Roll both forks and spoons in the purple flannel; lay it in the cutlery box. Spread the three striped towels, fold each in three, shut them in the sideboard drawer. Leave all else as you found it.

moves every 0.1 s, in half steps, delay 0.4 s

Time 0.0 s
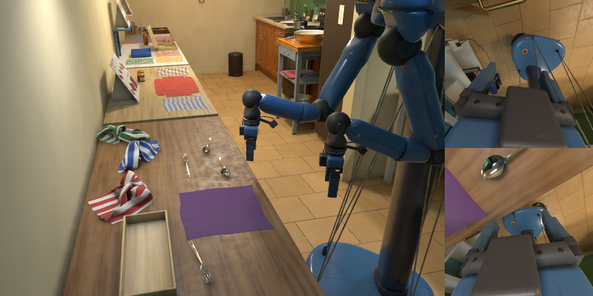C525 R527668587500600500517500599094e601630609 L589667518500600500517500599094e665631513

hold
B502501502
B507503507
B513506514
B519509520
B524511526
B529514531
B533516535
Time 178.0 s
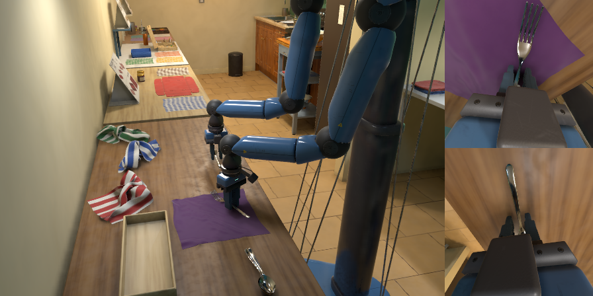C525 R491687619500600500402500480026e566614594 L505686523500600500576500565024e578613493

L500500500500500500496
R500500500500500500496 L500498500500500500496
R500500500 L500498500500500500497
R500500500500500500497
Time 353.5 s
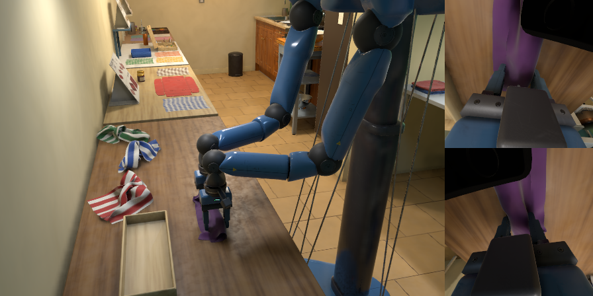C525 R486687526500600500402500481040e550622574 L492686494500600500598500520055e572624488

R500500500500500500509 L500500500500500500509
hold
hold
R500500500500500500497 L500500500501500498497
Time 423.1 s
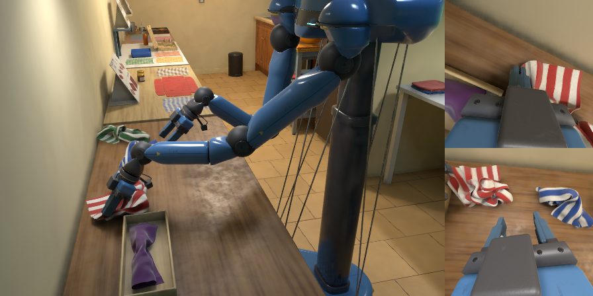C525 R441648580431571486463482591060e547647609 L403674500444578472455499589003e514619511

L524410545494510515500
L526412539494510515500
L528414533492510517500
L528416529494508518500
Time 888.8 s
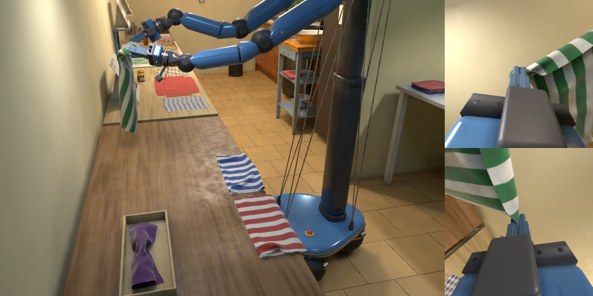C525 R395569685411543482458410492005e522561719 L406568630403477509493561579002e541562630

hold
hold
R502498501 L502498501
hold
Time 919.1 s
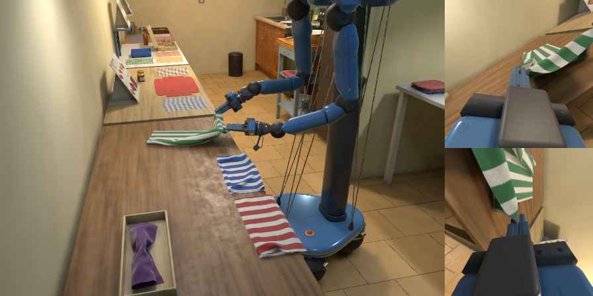C525 R492667704415550483451413490004e614630752 L506664648401500517514559580002e637630635

R522536504501500498500 L521538506499502492500
R513522502 L512524504
R504510501500500497500 L506512502501500496500
hold
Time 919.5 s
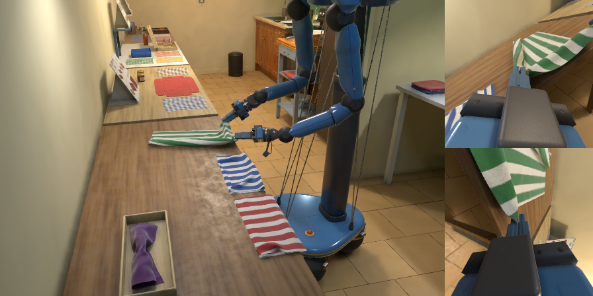C525 R500678706416552483449414490005e617629754 L514675650402509519521557579002e641629635

R500500500 L500500500
hold
hold
hold
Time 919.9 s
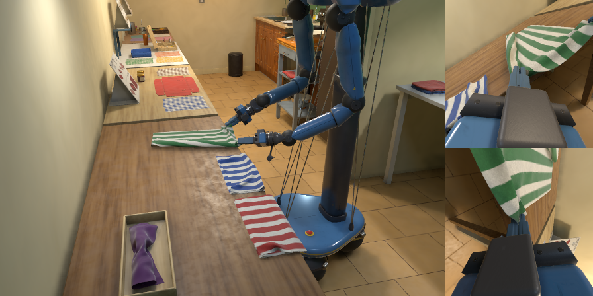C525 R503684706417553483448415490005e618629755 L517681651403514519524557579002e641629635

hold
L499500502
hold
L500500500
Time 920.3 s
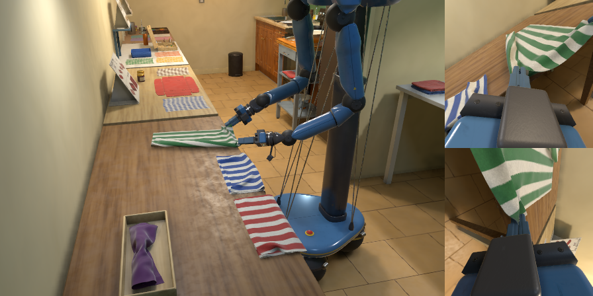C525 R503684706417553483448415490005e618629755 L517681651403514519524557579002e641629635

hold
hold
hold
hold
hold
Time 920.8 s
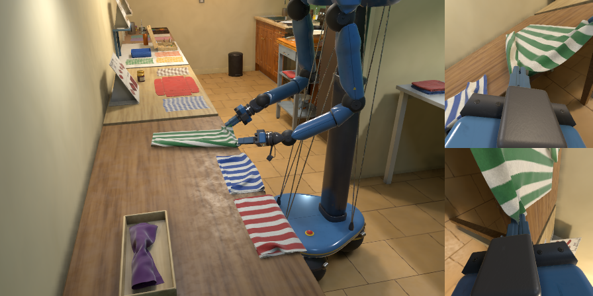C525 R503684706417553483448415490005e618629755 L517681651403514519524557579002e641629635

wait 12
L500500500500500500538
L500502500
hold
L501502498
L501502496
L502500494500498500500
L504500495
L508500493498498499500
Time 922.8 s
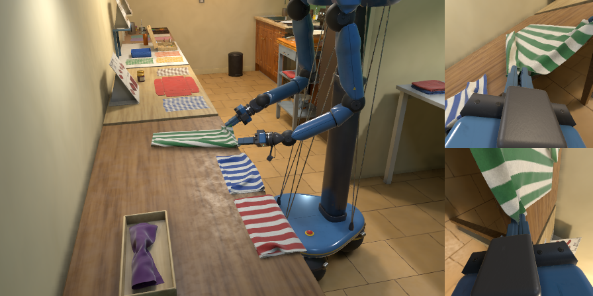C525 R503684706417553483448415490005e618629755 L517681650403514519524557579017e641629635

L519498492
L533494492497498500500
L539492492497498500500
L539488492496498499500
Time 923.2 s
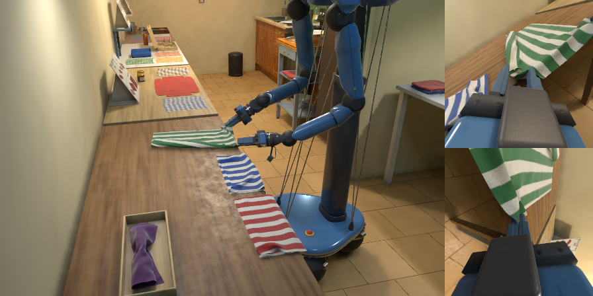C525 R503684706417553483448415490005e618629755 L517681650403514519523557579040e641629635

L527482490488500503500
L511474488480500510500
L502458487475500514500
L502442487469500514500
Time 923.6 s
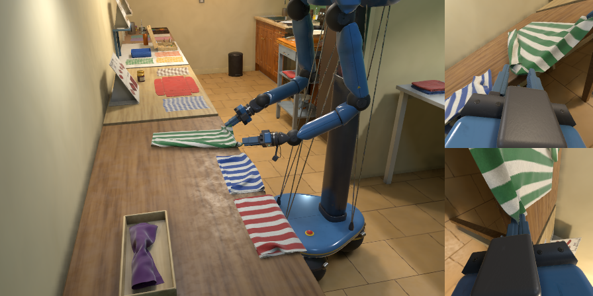C525 R503684706417553483448415490005e618629755 L525680647403515517522558578040e650627635

L503432490469500514500
L502428491468500516500
L503430492468500516500
L501436496468500516500
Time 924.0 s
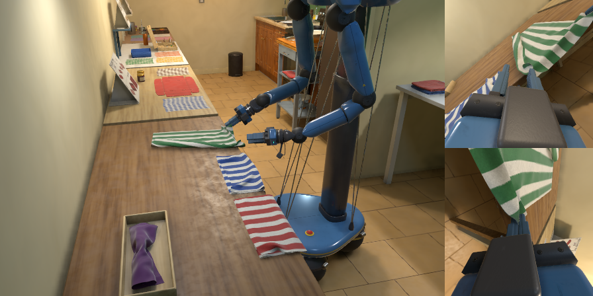C525 R503684706417553483448415490005e618629755 L527674645402511515518570569040e653625636

L498444496466500515500
L494448495468500513500
L490452497469498514500
L487454498468498516500
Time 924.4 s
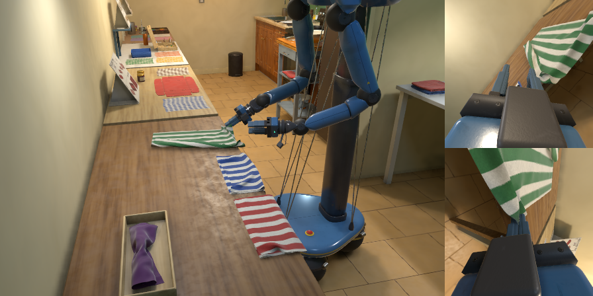C525 R503684706417553483448415490005e618629755 L528659643401503513509586550040e658623638

L485454496468498516500
L484456495468498513500
L478458496468500513500
L476460495469500514500
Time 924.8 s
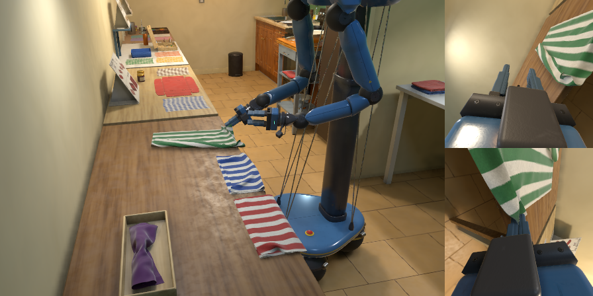C525 R503684706417553483448415490005e618629755 L527647643401496513499596526040e660622638

L478466496472498514500
L481470496476498512500
L487480498482500507500
L493490500489500504500
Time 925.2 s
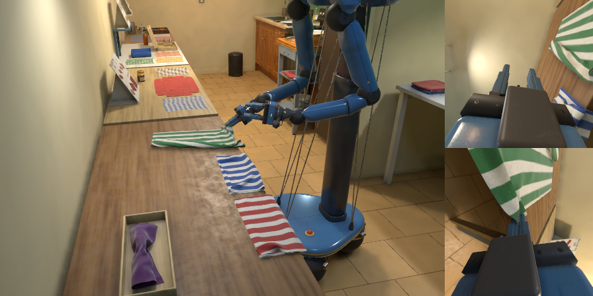C525 R503684706417553483448415490005e618629755 L523637642402488514488599501040e657623639

L496494499
hold
hold
hold
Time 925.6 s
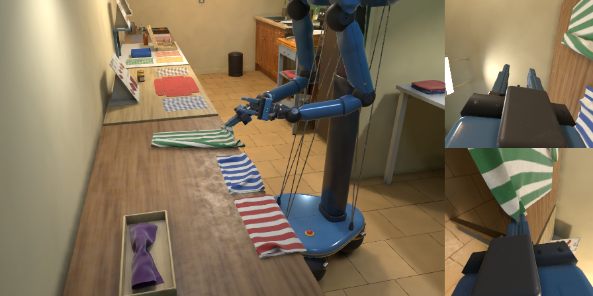C525 R503684706417553483448415490005e618629755 L518631641403482516480596483040e653625641

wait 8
L502498501497500500500
L498496506493502502500
L495490514486504505500
L492484521478506509500
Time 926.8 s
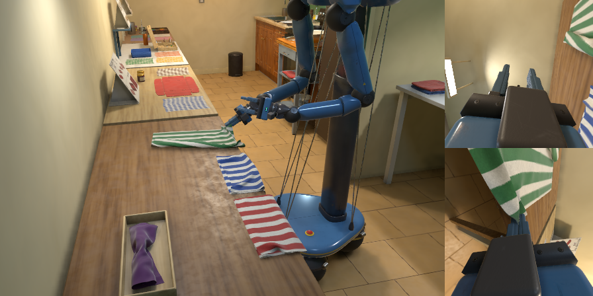C525 R503684706417553483448415490005e618629755 L518630641403481516479596481040e653625641

L490480530470508513500
L490478540464510515500
L490476547456512519500
L489478554450516523500
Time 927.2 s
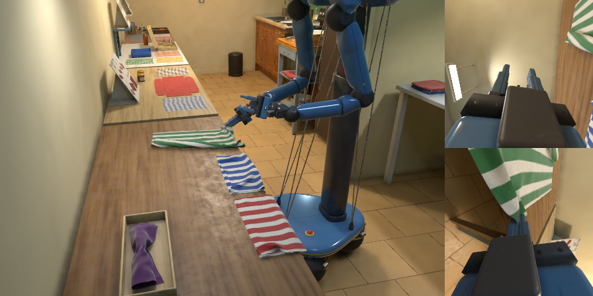C525 R503684706417553483448415490005e618629755 L517629643404480520475593474040e652626640

L489480562444518525500
L491484568437518530500
L493488572432520534500
L495496574429520534500
